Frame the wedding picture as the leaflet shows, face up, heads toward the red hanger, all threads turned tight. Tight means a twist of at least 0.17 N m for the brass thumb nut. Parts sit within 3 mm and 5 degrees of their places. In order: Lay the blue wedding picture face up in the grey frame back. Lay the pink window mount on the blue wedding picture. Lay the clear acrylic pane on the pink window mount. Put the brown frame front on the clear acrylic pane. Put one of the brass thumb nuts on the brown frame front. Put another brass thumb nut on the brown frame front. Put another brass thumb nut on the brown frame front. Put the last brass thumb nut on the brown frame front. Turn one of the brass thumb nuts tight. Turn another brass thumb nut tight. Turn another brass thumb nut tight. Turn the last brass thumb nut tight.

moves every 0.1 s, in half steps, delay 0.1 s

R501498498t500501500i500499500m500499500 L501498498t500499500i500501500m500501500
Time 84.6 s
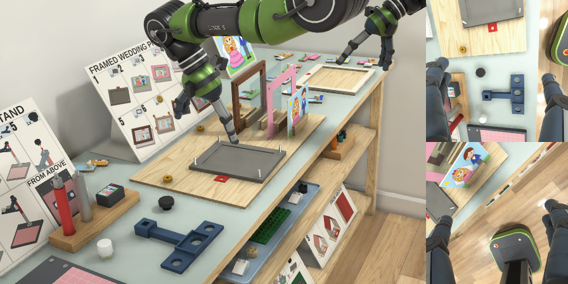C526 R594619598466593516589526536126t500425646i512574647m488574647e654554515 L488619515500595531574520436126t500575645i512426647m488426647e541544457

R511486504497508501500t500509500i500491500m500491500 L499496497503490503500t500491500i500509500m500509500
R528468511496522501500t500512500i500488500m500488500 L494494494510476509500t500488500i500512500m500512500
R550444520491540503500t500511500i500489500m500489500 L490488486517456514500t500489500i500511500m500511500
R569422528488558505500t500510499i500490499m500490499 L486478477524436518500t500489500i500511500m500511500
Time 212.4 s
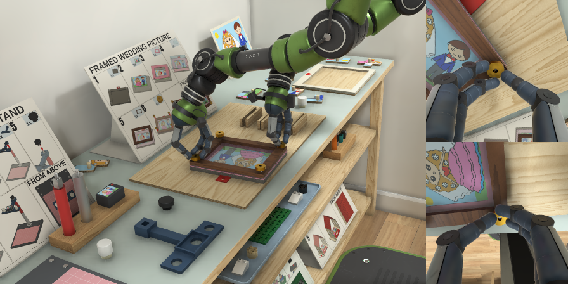C526 R533661572500600500550500587005t500491641i512506643m488520647e621578608 L476661564500600499406499467002t500509641i512480648m488499642e561576525

Lt500485493i500525489
Rt500512495i500494497m500482494 Li500525490m500505497
R506504500t500504498i500498499m500494498 L503502497t500492497i500518493m500497501
R504500501t500499500i500501500m500501500 L503498499t500505502i500506497m500485504
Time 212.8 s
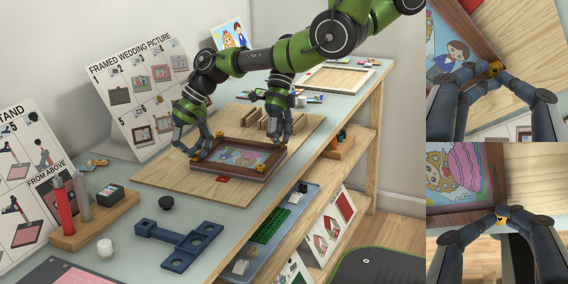C526 R533661572500600500550500587005t500491642i512506643m488520647e621578608 L476661564499600499406499467001t500509641i512480648m488500641e561577525

Rt500498500i500502500m500502500 Lt500515504i500497498m500478505
R504496499t500496500i500504500m500503499 L503496499t500517504i500496498m500480504
R504488499500500500500t500495501i500506501m500504500 L503482497t500518504i500496499m500483503
R505476497500498500500t500488503i500516503m500504500 L501466496502496501500t500508501m500493501
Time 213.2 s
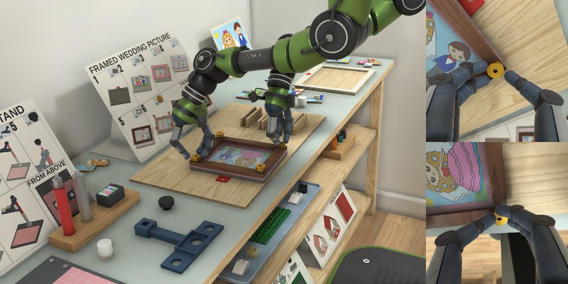C526 R533660572500600500550500587011t500488641i512508643m488523647e621578608 L476660563500600499406499467029t500524645i512477646m488478646e561577524

R505464497500486500500t500489503i500518503m500501500 L498454493505476497500t500501500i500499500
R503456499501472503500t500491503i500515503m500499500 L493452489509452497500t500498500m500501500
R499458497501448503500i500506501 L492460491508426494500
R495468496503426503500i500500501 L494470494504408493500
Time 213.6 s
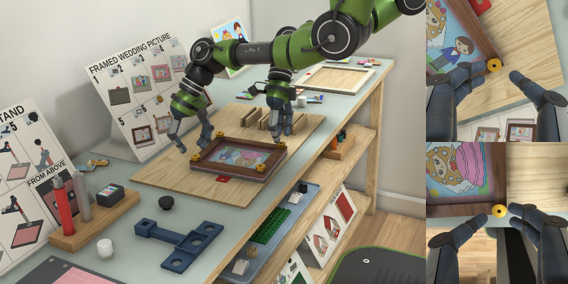C526 R533654572500600500538500593031t500477645i512525647m488524647e621578608 L475653562501600503415503447032t500525646i512476646m488476646e561576524

R497480495501410503500i500498500 L497482497500398494500
R501488498499404502500t500499500 L500494500495394496500
R508498501496402501500 L508506501492398498500
R510504501494402498500 L512516502490406499500
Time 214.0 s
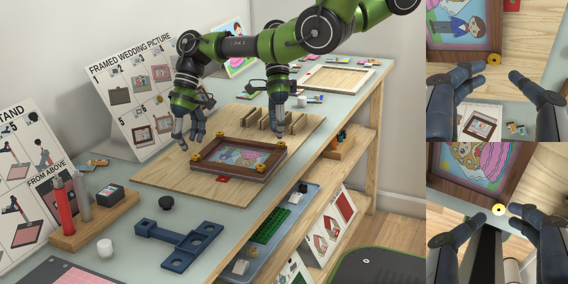C526 R533652571498600501493499600030t500476645i512524647m488524647e616577607 L475651562502600504452504412032t500525646i512476646m488476646e554575529

R512512502497408497500 L516524501492422499500
R510516503499416496500 L516528503493440502500
R508520502501430496500 L512522502495462503500
R506522502503446497500
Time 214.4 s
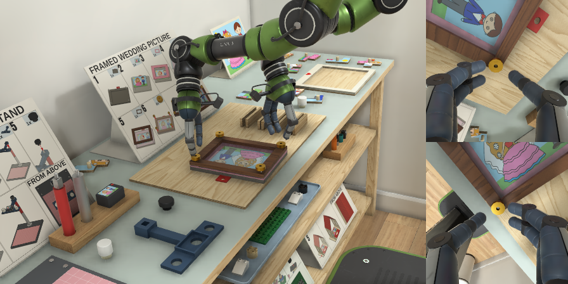C526 R534654572500600498440501580031t500476645i512524647m488524647e605574605 L477656562500600500496500400032t500525646i512476646m488476646e546571535

R504516501503468499500
R504508499503484499500
hold
hold
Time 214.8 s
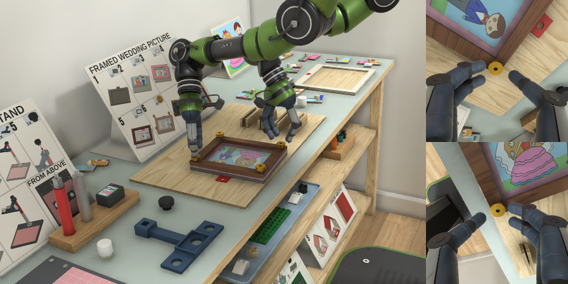C526 R535656572501600500429501571031t500476645i512524647m488524647e602573603 L477656562499600499499499400032t500525646i512476646m488476646e545571535

hold
hold
R500510500501500503500 L502508501501500498500
R498518499 L502520501
R499526497 L502526501503500499500
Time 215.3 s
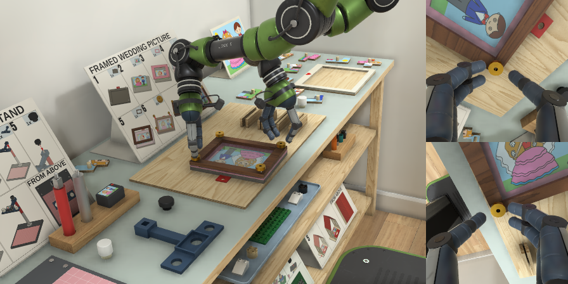C526 R535658572500600500429500571031t500476645i512524647m488524647e601573603 L477657562500600500499500400032t500525646i512476646m488476646e544570536

R500524500499500502500 L502526501
R502518501
R502508501 L502508501
hold
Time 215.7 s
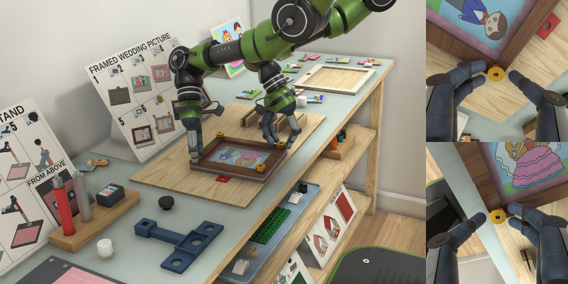C526 R534661572500600500429500571031t500476645i512524647m488524647e600573603 L477661562500600500499500400032t500525646i512476646m488476646e543570536

hold
hold
R503498499500502500500t500504500i500496500m500495500 L502496501t500495500i500504500m500504500
Rt500511500i500488500m500487500 L502496501497502501500t500487500i500512500m500512500
R504498499500504500500t500511500i500488500 L502496501497504501500
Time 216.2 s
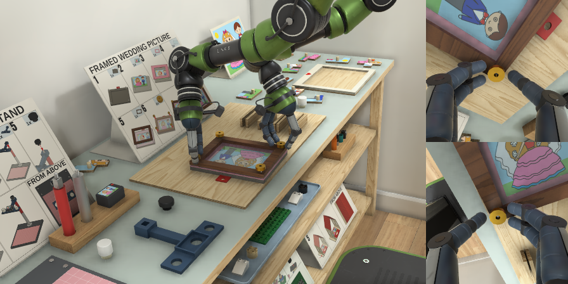C526 R534661571500600500430500571027t500478645i512522647m488522647e600573603 L477661562500600501499501400028t500523646i512478646m488478647e543570536

R504500501500508500500t500503499i500497499m500497499 L503498499499508502500t500497499i500502500m500502500
R504500501500520500500t500510495i500494496m500491495 L500498500500520500500t500491495i500504497m500504497
R502502501500536500500t500518491i500488494m500484492 L500500500500536500500t500482490i500511494m500511494
R503500499500554500500t500516492i500489495 L502500501500550500500t500477488i500517492m500516492
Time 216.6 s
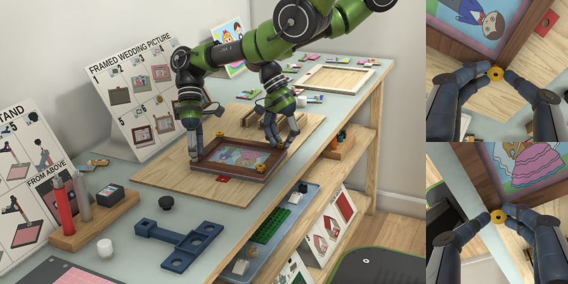C526 R534661571500600500437500577015t500484644i512515645m488517646e602573603 L477661562500600500489500401015t500516644i512483646m488484646e545570536

R502500501500566500500t500517492i500488495m500483493 L502500501500558500500m500516493
R502502501500572500500t500518491i500487495m500481492 L504500501500562500500t500482492m500515494
R504504501500574500500t500515493m500480491 L504502499500564500500i500520492m500514495
R504506499500576500500t500514494i500488495m500483493 L505504497500564500500t500485493i500516494m500513495
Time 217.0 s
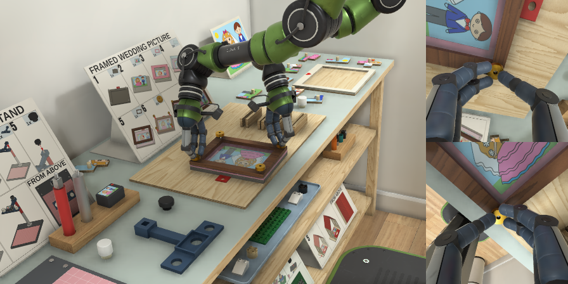C526 R534661571500600500470500596006t500490641i512511645m488516645e608575605 L476660563500600500457500410006t500510641i512484645m488488645e550573533

R504506499500576500500 L505506497500566500500
R504506499500578500500 L507506498500570500500
R506506500500574500500 L507506498500570500500
R508508501500554500500 L506506496500552500500
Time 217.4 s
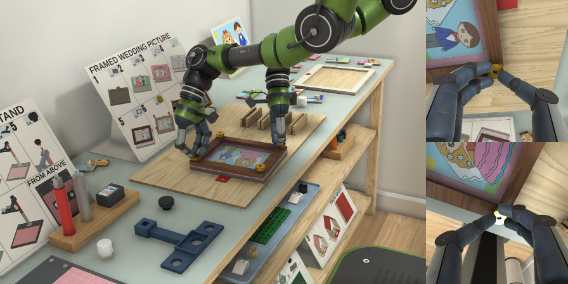C526 R533660571500600500513500599005t500490641i512509644m488517645e615577607 L476660563500600500427500432006t500510641i512484645m488489645e556575529

Rt500510496i500494496m500485495 L506506496
R509508499500512500500
Rt500511495i500494496m500484495
hold
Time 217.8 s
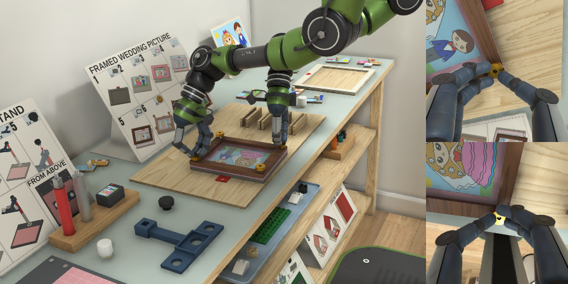C526 R533660572500600500525500597004t500490641i512507643m488517645e617577607 L476660563499600500419499441006t500509641i512483645m488489645e558576527

Rt500512494i500493496m500483494
R507506498t500510495i500495497m500485495 L506504496t500487495i500515495m500510495
R504500499t500501500i500503500m500493498 L503500499t500498499i500507498m500501498
R502498501t500489504i500513503m500503501 L502496501500500500500t500510503i500497501m500491501
Rt500485504i500516503m500507501 Lt500515504i500493501m500488502
R503492499t500483504i500518504m500508502 L503492499t500517504i500492501m500487502
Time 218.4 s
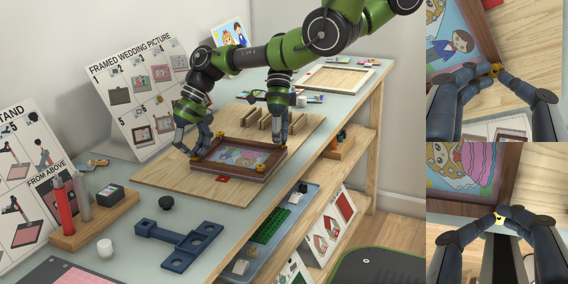C526 R533660572500600500526500597006t500490642i512509643m488516645e618577607 L476660563499600500419499442008t500510642i512483646m488488644e558576527

R505482497t500490502i500509502m500508502 L503484497500502500500t500510502m500493501
R505468497499492502500t500497501i500503501m500503501 L502472492503496497500t500503500i500498500
R506454500497478501500t500501500 L498460487508484494500
R506450502496456501500m500499500 L491456482511464491500t500499500
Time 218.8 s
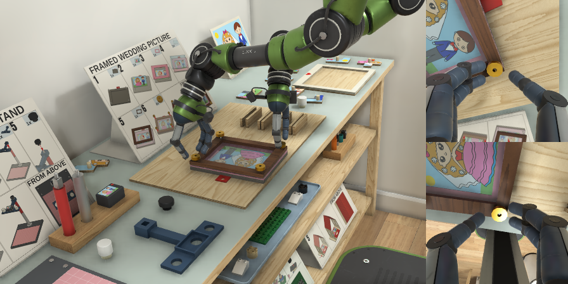C526 R534657571500600500524500597033t500474646i512524647m488525647e619578608 L476657562500600501419500441032t500525645i512476646m488476647e559576526

R506456502493432502500 L485456481513440487500
R506470502493414502500 L487470487508424488500
R505488504492404504500 L499492497496420492500
R504504501495404503500 L510514509488432498500
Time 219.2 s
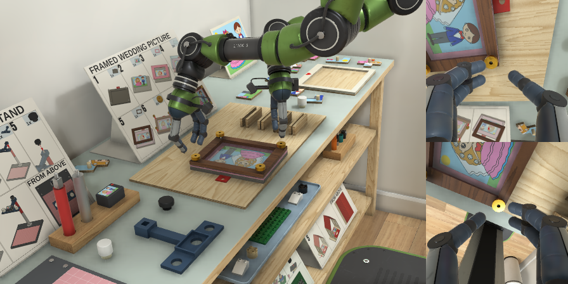C526 R534650572499600496486503599031t500475646i512524647m488524647e614577607 L474651560505600508444509418031t500525645i512476646m488476647e553574528

R504520499500410500500 L520528517484450505500
R503528499506424500500 L520528517485470508500
R501530496511440499500 L516520509
R501524496510458501500
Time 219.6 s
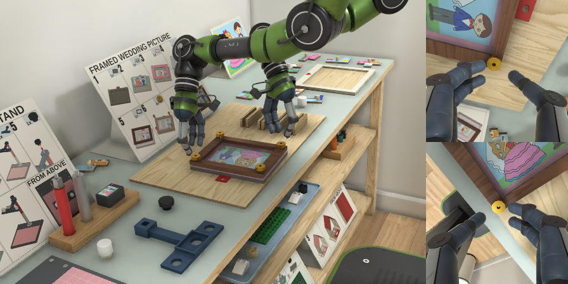C526 R534654572500600496440503580031t500475646i512524647m488524647e605574605 L476655562501600501468501405031t500525645i512476646m488476647e550573533

L504502501499500502500
L502498501
hold
hold
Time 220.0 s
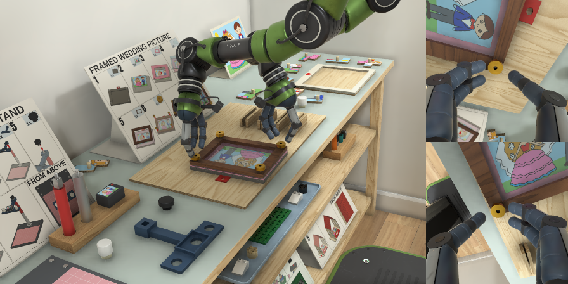C526 R534656571500600500430500571031t500475646i512524647m488524647e602573603 L477656562500600500469500405031t500525645i512476646m488476647e550573533

hold
R504510501 L504510499
R506520502501500498500 L506522500
R506528502 L506528502
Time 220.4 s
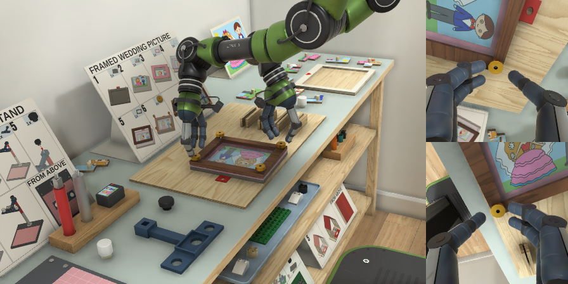C526 R534656571500600500430500571031t500475646i512524647m488524647e602573603 L477656562500600500469500405031t500525645i512476646m488476647e550573533

R502526501 L504526501
R502518501 L504518501
hold
L502502501500500500500
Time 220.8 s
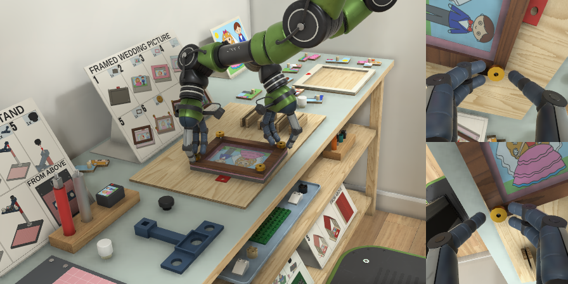C526 R535661572501600500430500571031t500475646i512524647m488524647e600573603 L477661562500600500469500405031t500525645i512476646m488476647e549572534

hold
hold
hold
R501498498499500502500t500509500i500490500m500491500 Lt500492500i500508500m500508500
Rt500512500i500487500m500487500 L500496500t500488500i500511500m500512500
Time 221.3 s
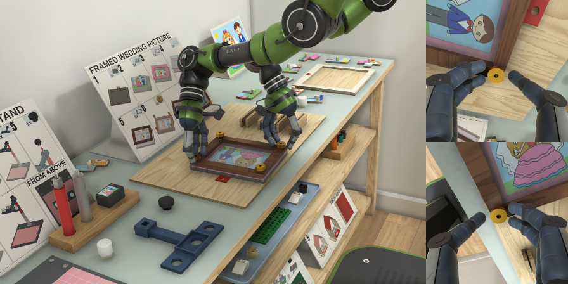C526 R535661572500600500430500571028t500477646i512522647m488522647e600573603 L477661562500600500469500405029t500523645i512477646m488477647e548572534

R501498498499504502500t500507500i500494500m500494500 L500496500500502500500t500488500i500511500m500512500
R502498501499508502500t500506497i500494497m500494497 L500496500500506500500t500498499i500501499m500502499
R502500501498522499500t500514493i500488494m500487494 L502498501500512500500t500490495i500506497m500507496
R500500500498536499500t500522488i500481491m500481491 L502500501500520500500t500481490i500513494m500514493
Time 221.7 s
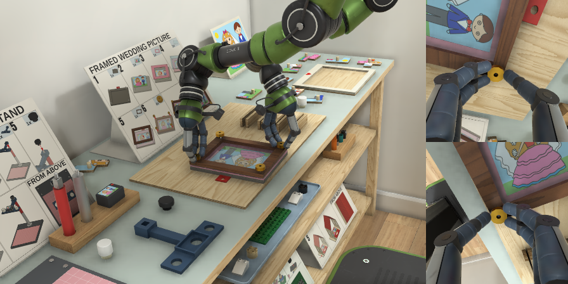C526 R535661571500600500433500574016t500484645i512516647m488517647e601573603 L477661562500600500466500406017t500517645i512483646m488483647e549572534

R501500498500552500500t500522489m500481492 L502500501500534500500t500477488i500516493m500517492
R501500498500564500500t500522489i500481492m500480491 L502500501502548501500t500477489i500518493m500519492
R502500501500572500500m500479491 L502498501502558501500t500481491i500515494m500518493
R502502501500576500500 L502498501502564501500t500479490i500516494m500520492
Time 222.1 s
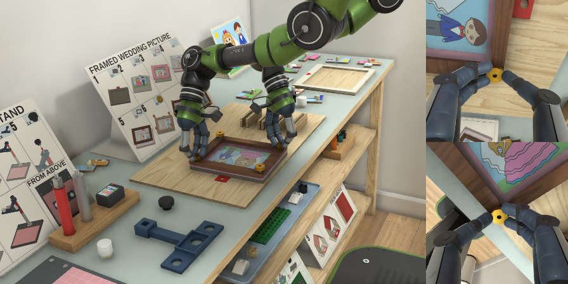C526 R534661571500600500460500592006t500490641i512512645m488517646e606575605 L477661563500600500446501416013t500515644i512485645m488484646e552574531

R504506501500576500500 L502500501500566500500
R504506501500578500500t500516493m500481493 L505500497500562500500i500519492m500518492
R506508500500578500500 L506506496500544500500i500517493
R506508500500574500500 L508506494500526500500
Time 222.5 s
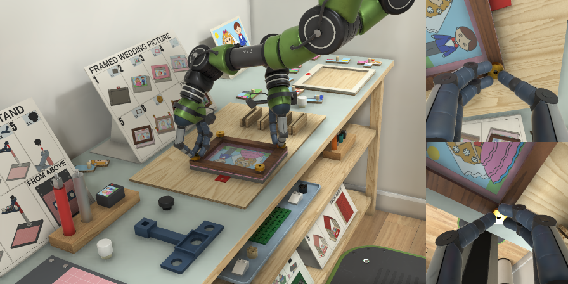C526 R533660571500600499502501600006t500490642i512510645m488516646e614577607 L476660563500600501421500439006t500510641i512485646m488488645e557575528

R508508501500554500500
hold
Rt500512494i500491495m500483494
Rt500510496i500494496m500486495
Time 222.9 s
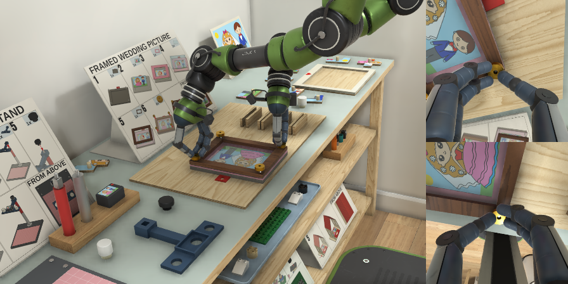C526 R533660571499600499525501597005t500490642i512508645m488516646e618577607 L476660563499600501419500442006t500510641i512485646m488488645e558576527

hold
Rt500511495i500493496m500484495
R507506498t500509496i500495497m500486496
R504500499500500500500t500499500i500503499m500494498
R502498501t500489503i500512502m500504501
Rt500485503i500515502m500507501
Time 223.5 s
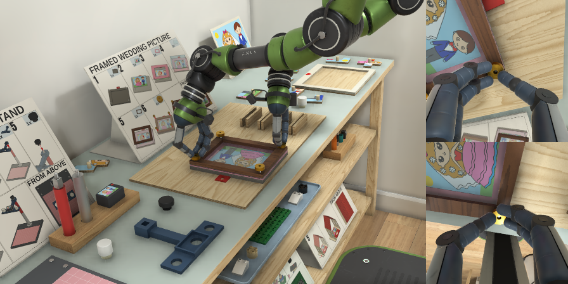C526 R533660571499600499525501597006t500490642i512509644m488516646e618577607 L476660563499600501419500442006t500510642i512484646m488488645e558576527

R503492499t500484503i500515502m500509501
R505480497t500492502i500508501m500507501
R505466497500492500500t500498500i500503500m500503500
R503452497500476500500t500501500m500500501
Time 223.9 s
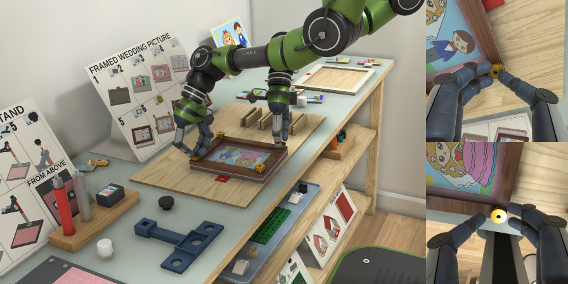C526 R533658571499600499525501597033t500474646i512524646m488524647e619578608 L476660563499600501419500442006t500510642i512484646m488488645e558576527

R499452496500452500500m500499500
R499460497500430500500
R501482498500416500500
R502502501498412499500
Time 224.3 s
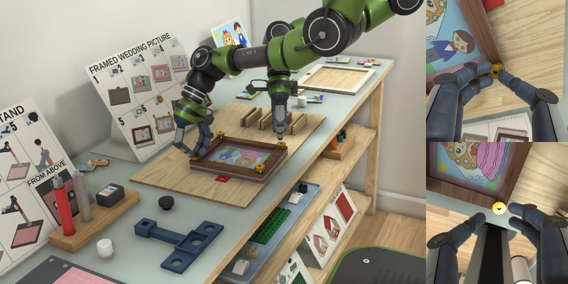C526 R533651571499600499497501600031t500475645i512524646m488524647e615577607 L476660563499600501419500442006t500510642i512484646m488488645e558576527

R506520500498422499500
R508530501501438498500
R508528501504458499500
R504518501504476499500
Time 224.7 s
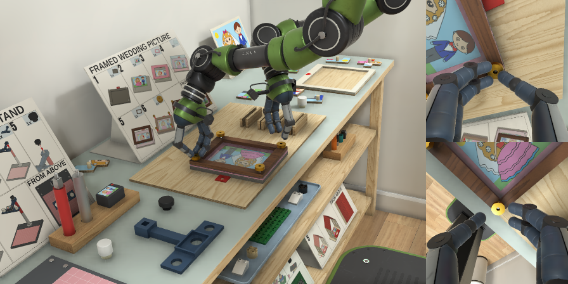C526 R534655571500600498456501590031t500475645i512524646m488524647e607575605 L476660563499600501419500442006t500510642i512484646m488488645e558576527

hold
hold
R503500499500500500500
hold
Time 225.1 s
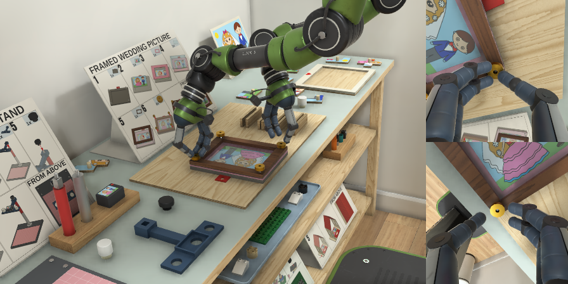C526 R534656571500600500450500586031t500475645i512524646m488524647e606575605 L476660563499600501419500442006t500510642i512484646m488488645e558576527

hold
hold
R501500498
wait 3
R501510498
R503520499
R503526499
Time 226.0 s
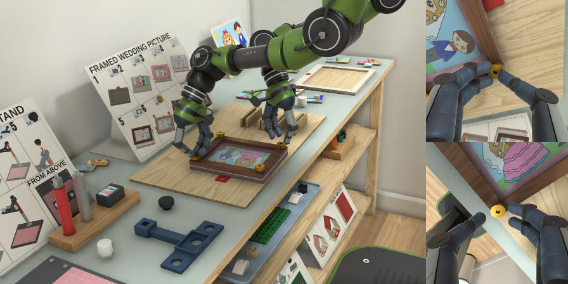C526 R534658571500600500450500586031t500475645i512524646m488524647e605575605 L476660563499600501419500442006t500510642i512484646m488488645e558576527

R503524499
R503516499
hold
hold
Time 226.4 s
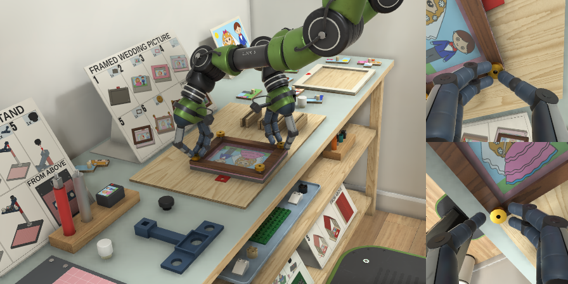C526 R534661571500600500450500586031t500475645i512524646m488524647e604574604 L476660563499600501419500442006t500510642i512484646m488488645e558576527

hold
Rt500504500i500496500m500495500
R502500501502502501500t500511500i500489500m500488500
R502500501502504501500t500511500i500489500m500488500
R502500501500508500500t500503500i500499500m500499500
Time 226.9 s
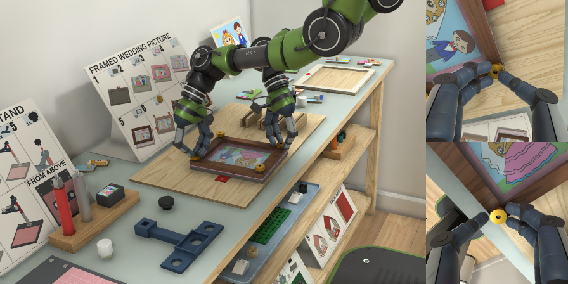C526 R534661571500600500450500587017t500482646i512516647m488517648e605574604 L476660563499600501419500442006t500510642i512484646m488488645e558576527

R501500498500520500500t500505497i500498498m500495497
R501502498500536500500t500515492i500491495m500487493
R501502498500550500500t500523488i500483493m500480491
R500500500499558502500t500521489i500485494
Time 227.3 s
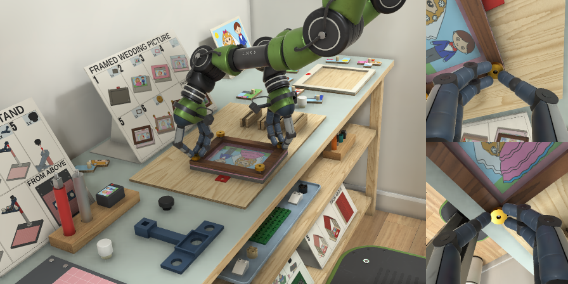C526 R534661571500600500465500594014t500484644i512515645m488517646e607575605 L476660563499600501419500442006t500510642i512484646m488488645e558576527

R500500500499560502500t500521490i500484494m500480492
R502502501500562500500t500519491m500479491
R502504501500562500500m500481492
R504506499500564500500
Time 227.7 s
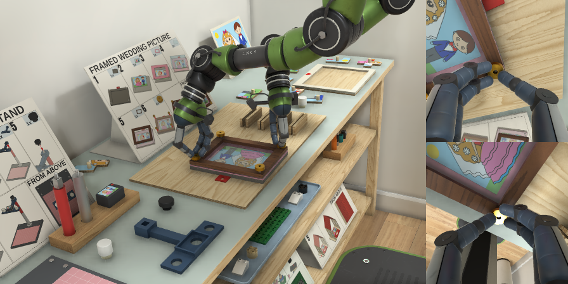C526 R534661571500600500499500600007t500490641i512511645m488517646e613576606 L476660563499600501419500442006t500510642i512484646m488488645e558576527

R504506499500568500500
R506506500500570500500
R506506500501552498500
R509508499501530498500t500515494m500477492
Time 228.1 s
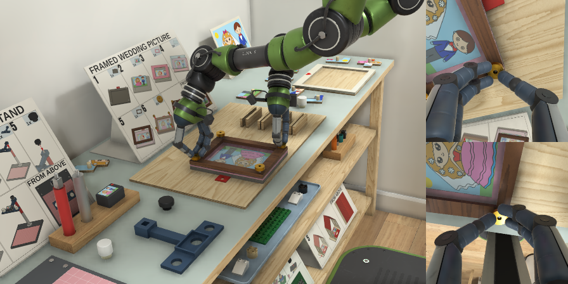C526 R533660571499600499535501594006t500491641i512509644m488518646e619577608 L476660563499600501419500442006t500510642i512484646m488488645e558576527

R509508499
hold
R509508499t500515493m500476490
hold
R507506498t500508497i500495498m500487496
R503502499500500500500t500500499i500501500m500501501
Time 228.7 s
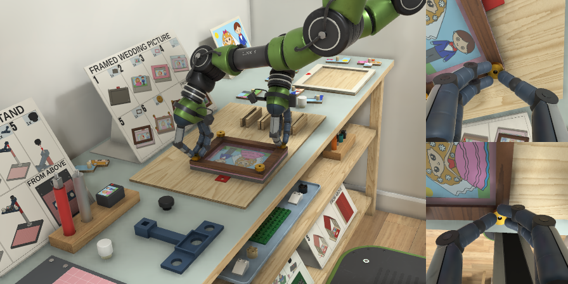C526 R533660571500600500539501592005t500491641i512508644m488517645e620578608 L476660563499600501418500442006t500510642i512484646m488488645e558576527

R501500498t500499500i500502500m500503501
R501498498t500497500i500504500m500504501
R503490499t500496500i500505500m500504500
R506474500502500501500t500492502i500511501m500506501
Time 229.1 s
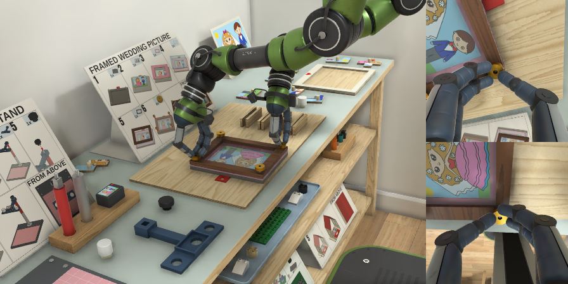C526 R533660571500600499539501592010t500489641i512511644m488521646e620578608 L476660563499600501418500442006t500510642i512484646m488488645e558576527

R507460498502486501500t500491503i500513502m500506500
R501450496502462501500t500491503i500510501m500501500
R497456497502436501500t500493502i500505501
R494468498502414501500t500495502i500502501
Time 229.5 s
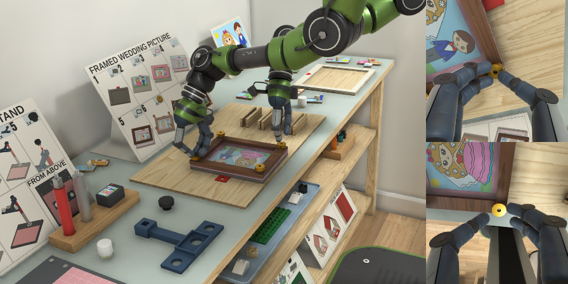C526 R533653571499600500524500597028t500479644i512523646m488525647e620578608 L476660563499600501418500442006t500510642i512484646m488488645e558576527

R500486500500404500500
R506506502498400499500t500498501
R508520501497412497500
R508528501499428497500
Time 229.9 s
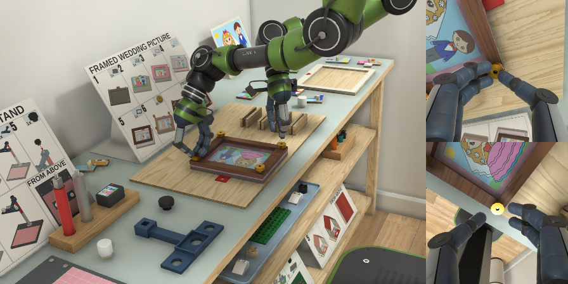C526 R534653571499600500470500595031t500476645i512523647m488524646e611576606 L476660563499600501418500442006t500510642i512484646m488488645e558576527

R506526500501452498500
R506516500503472499500
R504508501
hold
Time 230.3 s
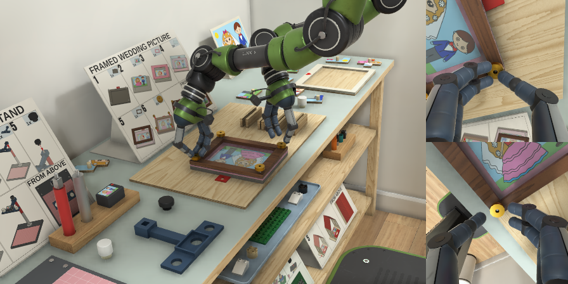C526 R534656571500600500450500586031t500476645i512523647m488524646e606575605 L476660563499600501418500442006t500510642i512484646m488488645e558576527

hold
hold
R503508497
R504518495
R504526495
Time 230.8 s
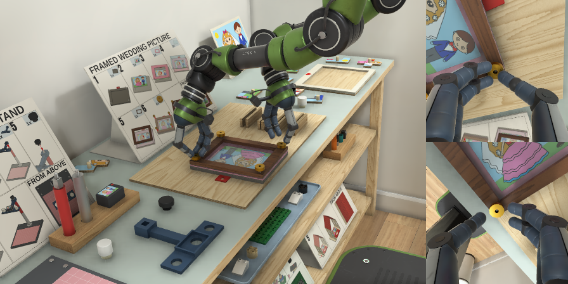C526 R534657571500600500449500586031t500476645i512523647m488524646e606575605 L476660563499600501418500442006t500510642i512484646m488488645e558576527

R503526497
R503518499
hold
hold
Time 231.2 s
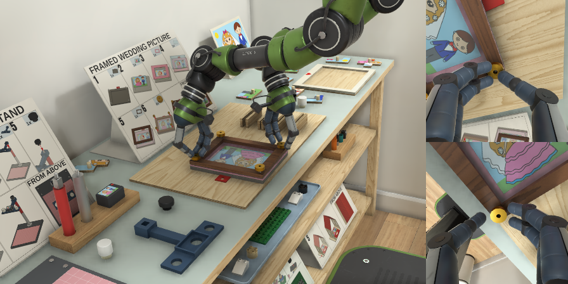C526 R535661571500600500449500586031t500476645i512523647m488524646e604574604 L476660563499600501418500442006t500510642i512484646m488488645e558576527

hold
R502500501500502500500t500504500i500496500m500496500
Rt500512500i500488500m500488500
R502500501498504499500t500512500i500488500
R503498499500508500500t500503499i500498499m500498499
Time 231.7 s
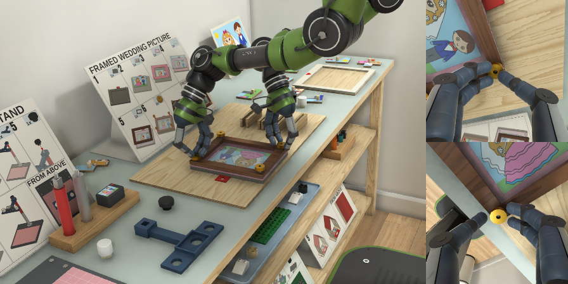C526 R535661571500600500450500587019t500482646i512517647m488518647e604574604 L476660563499600501418500442006t500510642i512484646m488488645e558576527

R503500499500520500500t500509496i500494497m500494497
R503502499500536500500t500518491i500487494m500487494
R501502498500550500500t500523488i500482492m500481492
R500500500500558500500
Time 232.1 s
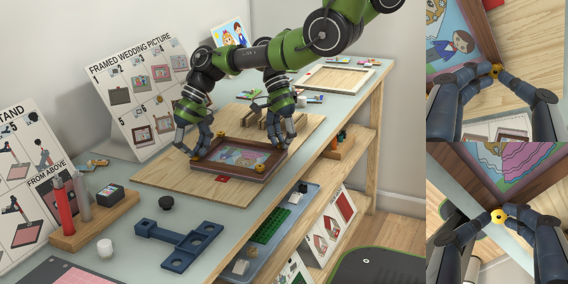C526 R535661571500600500462500592015t500484645i512516646m488517646e607575605 L476660563499600501418500442006t500510642i512484646m488488645e558576527

R500500500500560500500t500522489i500481492m500481492
R502500501500562500500m500480492
R504504499500562500500t500515493i500486494m500482493
R504506499500564500500
